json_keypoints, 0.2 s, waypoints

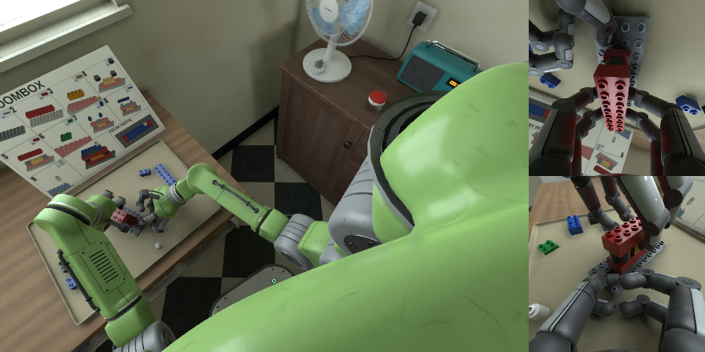R 479 155 822, 20 84 -51, 97 -23 1, 0, tips 1 -2 144, 18 11 108, -18 11 108, -18 -11 108. L 529 216 856, 46 4 -89, -48 85 -21, 25, tips 18 19 145, 18 -22 147, -18 -22 147, -18 18 145. Base. Camera 85 -34 1538, 39 -25 -89, -54 -84 0
{"right": {"points": [454.3, 54.1, 882.6, 469.0, 156.9, 821.6, 488.5, 152.2, 821.8], "thumb": [1.0, -1.8, 144.0], "index": [18.4, 11.3, 108.0], "middle": [-18.4, 10.8, 108.4], "ring": [-18.4, -10.8, 108.4]}, "left": {"points": [473.6, 211.4, 962.9, 517.8, 235.4, 851.7, 539.4, 197.2, 861.1], "thumb": [18.0, 18.8, 145.3], "index": [18.4, -22.1, 147.0], "middle": [-18.4, -22.5, 147.0], "ring": [-18.4, 18.4, 145.0]}, "base": [0.0, 0.0, 0.000]}

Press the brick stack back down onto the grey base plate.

{"right": {"points": [449.8, 53.1, 869.3, 461.3, 154.9, 805.7, 484.1, 149.5, 805.6], "thumb": [-6.7, -12.4, 145.6], "index": [18.4, 11.6, 108.4], "middle": [-18.4, 10.8, 108.7], "ring": [-18.4, -10.8, 108.7]}, "left": {"points": [468.5, 219.9, 962.5, 520.3, 231.4, 853.9, 534.5, 206.4, 862.1], "thumb": [19.0, -4.3, 135.3], "index": [18.4, 16.9, 125.0], "middle": [-18.4, 16.5, 125.1], "ring": [-18.4, -13.5, 130.0]}, "base": [-0.1, 0.1, 0.000]}
